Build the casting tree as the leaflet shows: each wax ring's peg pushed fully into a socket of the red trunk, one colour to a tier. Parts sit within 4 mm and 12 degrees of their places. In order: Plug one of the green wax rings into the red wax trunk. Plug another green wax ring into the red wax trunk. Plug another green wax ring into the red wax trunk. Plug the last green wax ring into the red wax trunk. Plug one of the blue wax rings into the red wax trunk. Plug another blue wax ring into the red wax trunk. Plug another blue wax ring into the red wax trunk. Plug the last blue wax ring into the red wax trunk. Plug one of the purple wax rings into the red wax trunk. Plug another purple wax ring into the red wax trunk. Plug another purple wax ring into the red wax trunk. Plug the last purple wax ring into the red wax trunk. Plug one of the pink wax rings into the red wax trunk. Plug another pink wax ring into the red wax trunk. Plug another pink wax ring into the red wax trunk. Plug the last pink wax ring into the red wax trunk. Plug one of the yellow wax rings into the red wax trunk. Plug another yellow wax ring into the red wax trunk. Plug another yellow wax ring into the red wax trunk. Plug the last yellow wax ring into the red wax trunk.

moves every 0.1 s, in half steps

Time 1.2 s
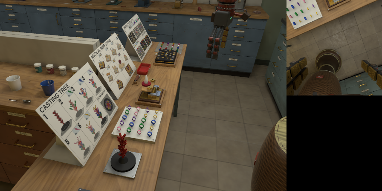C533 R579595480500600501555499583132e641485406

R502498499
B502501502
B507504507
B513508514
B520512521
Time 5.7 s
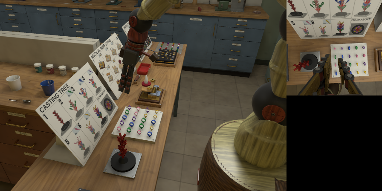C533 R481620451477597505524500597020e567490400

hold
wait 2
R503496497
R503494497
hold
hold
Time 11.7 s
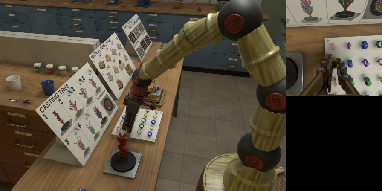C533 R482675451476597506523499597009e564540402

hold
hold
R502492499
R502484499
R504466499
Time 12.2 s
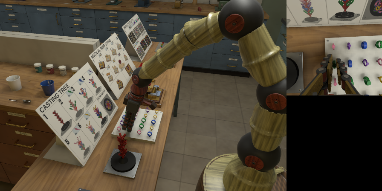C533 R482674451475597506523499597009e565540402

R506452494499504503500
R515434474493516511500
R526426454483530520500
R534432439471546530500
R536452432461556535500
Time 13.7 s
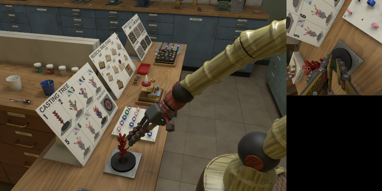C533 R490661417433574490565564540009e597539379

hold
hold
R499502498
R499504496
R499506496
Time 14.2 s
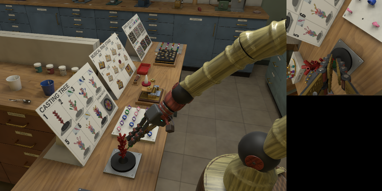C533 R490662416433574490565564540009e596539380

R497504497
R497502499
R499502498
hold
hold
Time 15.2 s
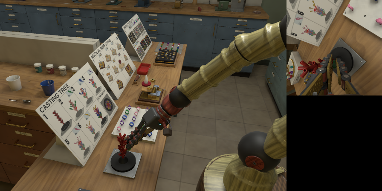C533 R487665415433574490565564540009e594540381

R499502498
hold
hold
R500500500500500500510
R503498501500500500500
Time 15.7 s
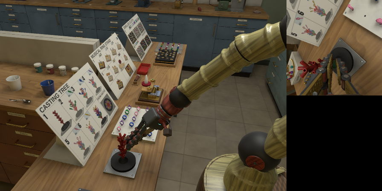C533 R488665415433574490565565540009e594540381

hold
hold
hold
R502498499
hold
hold
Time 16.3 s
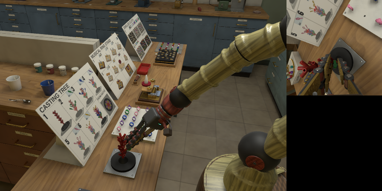C533 R488665415433574490565565540018e594540381

R504494501
R510488505
R519472515502498499500
R528460529505496496500
R532458557514488491500
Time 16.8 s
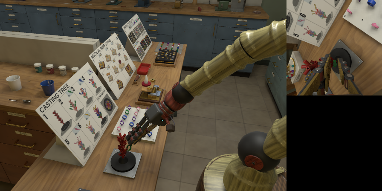C533 R491661418434575490565563542019e597538379

R531462580525478486500
R523474594537464476500
R516486593545452469500
R509500589548444464500
R506510586547440462500
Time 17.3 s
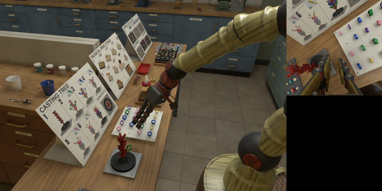C533 R496656439453588496554532578019e591534385

R502526589541442464500
R502540589534450467500
R503554572522466476500
R502556547513480488500
R505540522
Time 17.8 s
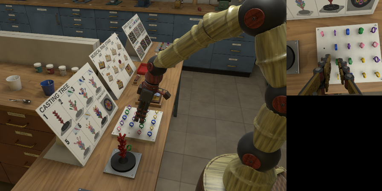C533 R496667458475597505524501597019e575537399

R504520507504498499500
R502506499
hold
hold
R502496499
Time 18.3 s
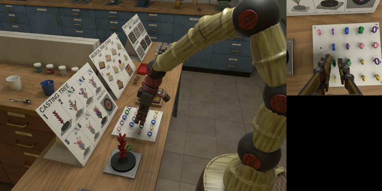C533 R496670459476597506523499597019e573538401

R502498499
R502504499
R502510499
R502516499
R502516499
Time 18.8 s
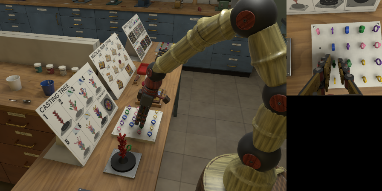C533 R496672459476597506523499597019e572538402

R503512497
R501506497
hold
R502498499
R502496499500500500481
hold
R502498499
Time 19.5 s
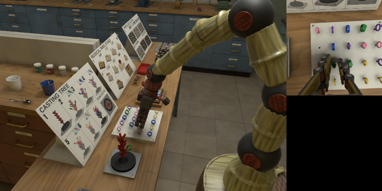C533 R496675459476597506523500597019e571539402

hold
hold
hold
hold
hold
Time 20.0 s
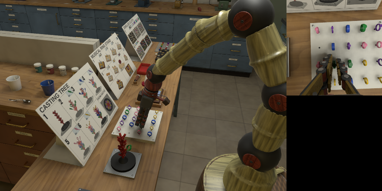C533 R496675459476597506523500597009e571539403

hold
hold
hold
hold
R501492497
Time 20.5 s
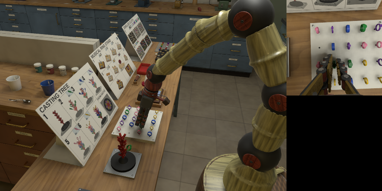C533 R496675459476597506523500597009e571539403

R501484497
R501470497
R499458496499498498500
R488442483495494497500
R473430466490486495500
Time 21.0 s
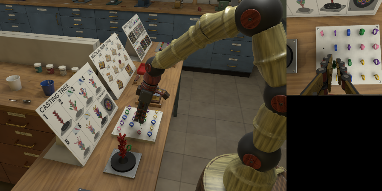C533 R495665457477597504521501598009e574537399

R455432449477472488500
R441440439464458484500
R434460437451448484500
R437474438444442488500
R440488433441442493500
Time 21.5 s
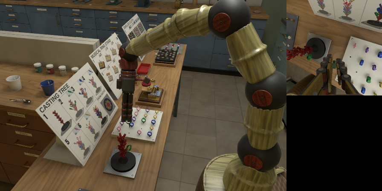C533 R480654442497593464483535592009e559541408

R443496425441446499500
R453510414451458503500
R466522410463472503500
R485528423478486503500
R500528446489494504500
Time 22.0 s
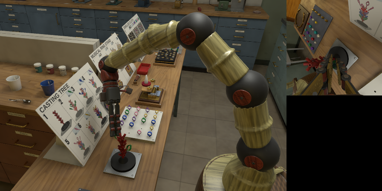C533 R470659423511577437460561568009e540553417

R508520470
R506510486
R503504495
hold
hold
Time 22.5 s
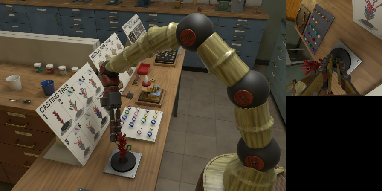C533 R471662420510577436459561567009e540553416

hold
R505498496
R506502494
R506504492
R505504494
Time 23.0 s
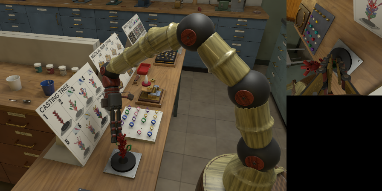C533 R472662419510577436459561567009e540553416

R505502494
R505502496
R503500497
hold
hold
R503502497
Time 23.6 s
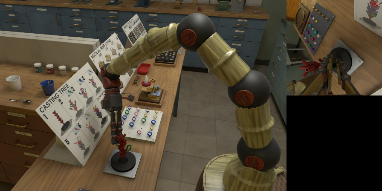C533 R472663418510577436459561567009e540553416

R506506492
R508508491
R506506492
hold
hold
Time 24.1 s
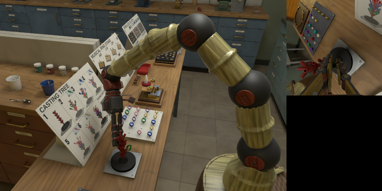C533 R473665417510577436459561567009e540553415

R501498497500500500510
R502498499
hold
hold
hold
hold
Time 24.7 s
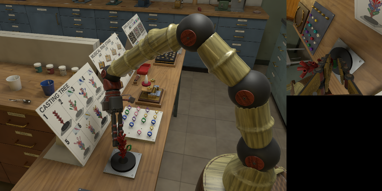C533 R473665417510577436459561567018e540553415

hold
hold
R500492500
R497486505
R493474519
R492464534502502499500
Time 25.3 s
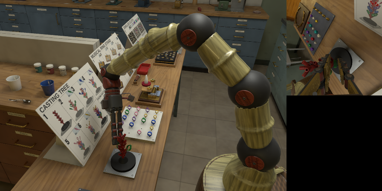C533 R472663419510577437459561567019e540553416

R501458558508506500500
R514460579516512499500
R535468594529524499500
R547478597541536498500
R557486589552548501500
